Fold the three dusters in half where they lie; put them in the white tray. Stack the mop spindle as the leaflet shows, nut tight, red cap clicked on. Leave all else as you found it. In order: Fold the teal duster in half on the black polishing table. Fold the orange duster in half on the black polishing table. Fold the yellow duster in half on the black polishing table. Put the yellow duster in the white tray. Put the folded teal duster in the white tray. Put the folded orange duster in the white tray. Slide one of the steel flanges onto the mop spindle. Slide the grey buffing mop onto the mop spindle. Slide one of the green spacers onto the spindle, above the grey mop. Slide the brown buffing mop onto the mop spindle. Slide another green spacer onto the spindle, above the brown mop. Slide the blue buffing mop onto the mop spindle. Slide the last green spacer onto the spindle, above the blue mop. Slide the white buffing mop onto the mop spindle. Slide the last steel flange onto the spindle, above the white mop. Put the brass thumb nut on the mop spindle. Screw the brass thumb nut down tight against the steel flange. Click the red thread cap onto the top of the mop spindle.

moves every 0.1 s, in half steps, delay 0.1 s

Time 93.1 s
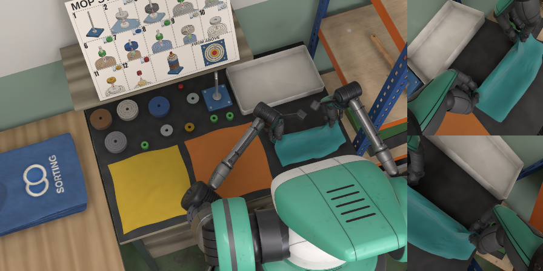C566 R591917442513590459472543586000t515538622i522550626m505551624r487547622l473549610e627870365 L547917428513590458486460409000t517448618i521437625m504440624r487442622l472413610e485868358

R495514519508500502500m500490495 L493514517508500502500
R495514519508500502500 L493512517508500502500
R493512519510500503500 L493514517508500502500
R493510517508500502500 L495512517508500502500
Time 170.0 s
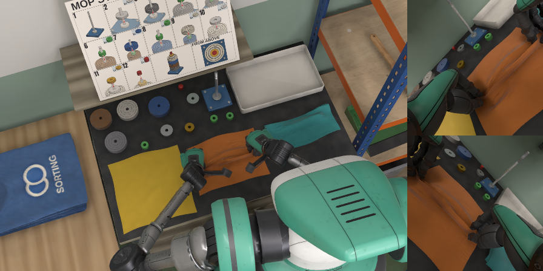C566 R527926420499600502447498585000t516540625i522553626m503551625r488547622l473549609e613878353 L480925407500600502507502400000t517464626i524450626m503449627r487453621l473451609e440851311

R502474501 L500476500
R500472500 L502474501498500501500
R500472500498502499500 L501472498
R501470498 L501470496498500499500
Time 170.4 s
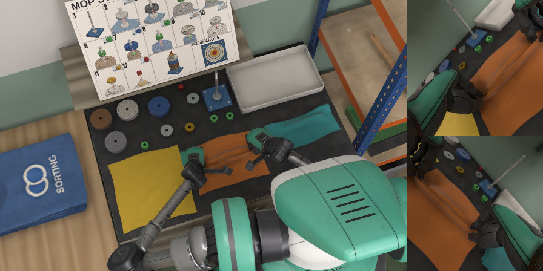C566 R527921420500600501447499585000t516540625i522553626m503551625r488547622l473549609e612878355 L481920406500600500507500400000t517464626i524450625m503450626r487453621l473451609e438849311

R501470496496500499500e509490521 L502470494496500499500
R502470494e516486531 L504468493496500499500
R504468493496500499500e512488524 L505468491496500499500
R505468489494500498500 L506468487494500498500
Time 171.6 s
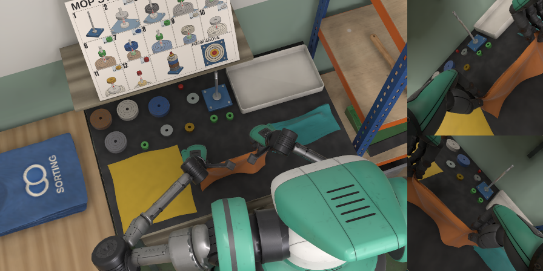C566 R529902412503599489448511585000t516540625i522553626m503551625r488547622l473549609e616874363 L484902398503599490507489401000t517464626i524450625m504452625r487453621l473451609e431835312

R507484483493500496500 L505482483493500496500
R505484483493500496500 L504486485493500496500
R504486485494500498500 L506488485492500498500
R506490487494500498500 L506488485494500498500
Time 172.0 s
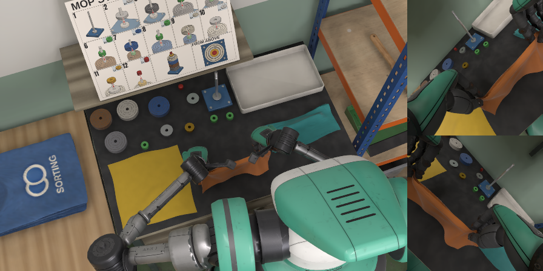C566 R531899408506599484448516584000t516540625i522553626m503551625r488547622l473549609e615873363 L485899394505599484507484402000t517464626i524451625m504452625r487453621l473451609e429831313

R506492487494500498500 L504490486494500498500
R503492488494500498500 L503492488494502498500
R502496492
L501498498
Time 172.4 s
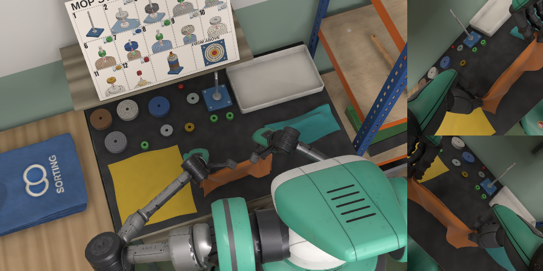C566 R531897405507598481448520583000t516540625i522553626m503551625r488547622l473549609e615874363 L486897391506598480506480402000t517464626i524451625m504452625r487453621l473451609e429828313

hold
hold
hold
hold
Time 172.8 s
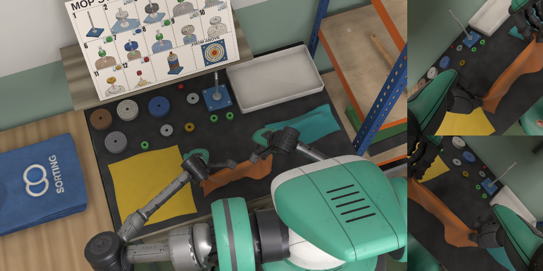C566 R532897405507598480448520583000t516540625i522553626m503551625r488547622l473549609e615874363 L486897391506598480506480402000t517464626i524451625m504452625r487453621l473451609e429828313

hold
hold
hold
hold
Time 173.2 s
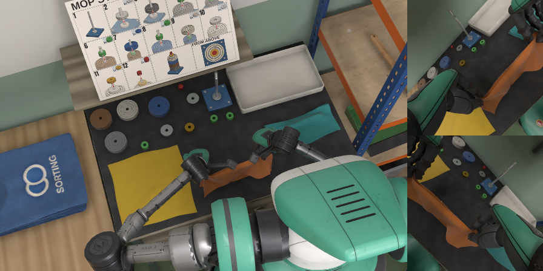C566 R532897405507598480448520583000t516540625i522553626m503551625r488547622l473549609e615874363 L486897391506598480506480402000t517464626i524451625m504452625r487453621l473451609e429828313

hold
hold
hold
hold
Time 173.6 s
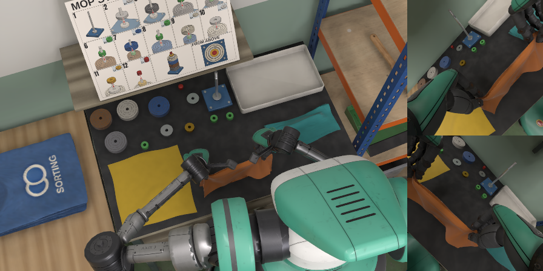C566 R532897405507598480448520583000t516540625i522553626m503551625r488547622l473549609e615874363 L486897391506598480506480402000t517464626i524451625m504452625r487453621l473451609e429828313

hold
hold
hold
hold
hold
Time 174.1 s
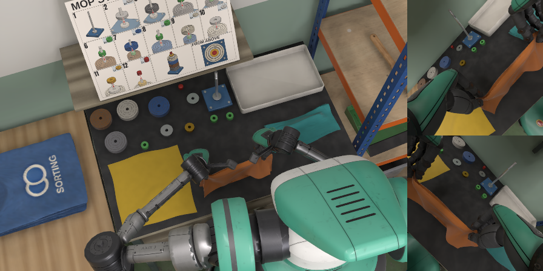C566 R532897405507598480448520583000t516540625i522553626m503551625r488547622l473549609e615874363 L486897391506598480506480402000t517464626i524451625m504452625r487453621l473451609e429828313

hold
R500502500498500499500 L500502500498500499500
R500504500496500499500 L500506500496500499500
R499508502494498498500e502496509 L499508502494500498500
R499508502494498498500e504492516 L499508504494500498500
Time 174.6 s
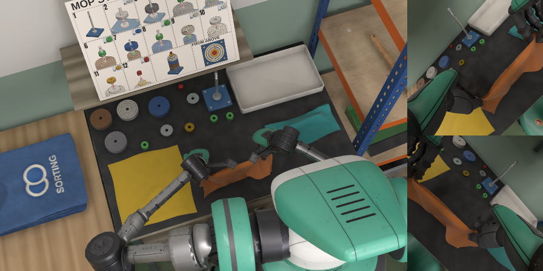C566 R531898405507597479448522583000t516540625i522553626m503551625r488547622l473549609e615873364 L486898391507597478506478403000t517464626i524451625m504452625r487453621l473451609e429830313

R501510504494500498500e506490516 L499510504
R499510504e505492514 L499510502496500499500
R499510504496500499500 L499510502495500497500
R499512504494500498500 L499512504495500497500
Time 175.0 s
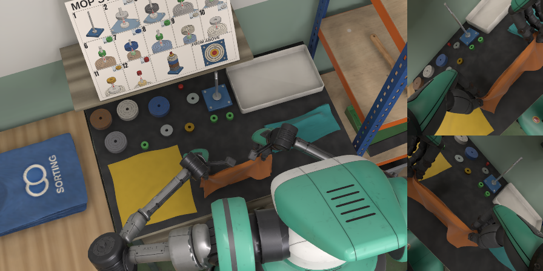C566 R531900406508597475448525582000t516540625i522553626m503551625r488547622l473549609e616872367 L486900391508596475506474404000t517464626i524451625m504452625r487453621l473451609e430834314

R498512506494500498500 L498512506494500498500
R497512505496500499500 L497512505
R498512506496500499500 L497514505496500499500
R498514506 L498514508
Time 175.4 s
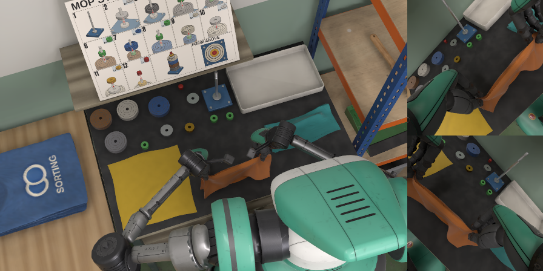C566 R531903407509595471448529581000t516540625i522553626m503551625r488547622l473549609e614871367 L485903392509595471505471404000t517464626i524451625m504452625r487453621l473451609e432837314

R498516506 L498514508
R498516506 L496516507
R497518510 L495518509
R496520514 L496518514
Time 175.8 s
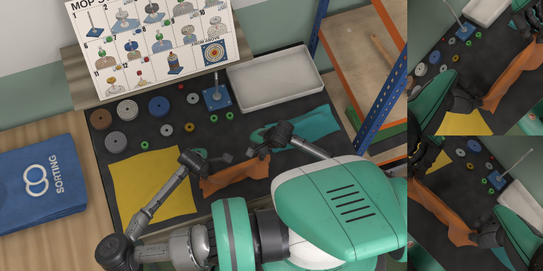C566 R530907408510595471449530580000t516540625i522553626m503551625r488547622l473549609e614872367 L485906394510595470505470405000t517464626i524451625m504452625r487453621l473451609e433841315

R496520515 L496520515500498500500
R495520517 L493522517
R495520519 L493522519
R492520521 L492520521
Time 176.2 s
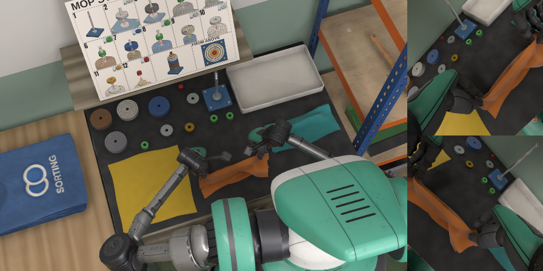C566 R529911412510595471449530580000t516540625i522553626m503551625r488547622l473549609e612871368 L484911398510595470506470405000t517464626i524451625m504452625r487453621l473451609e436845317

R492520523500500500500 L492520521
R494520521 L492518521
R494518521 L494516521
R494514521 L495514519
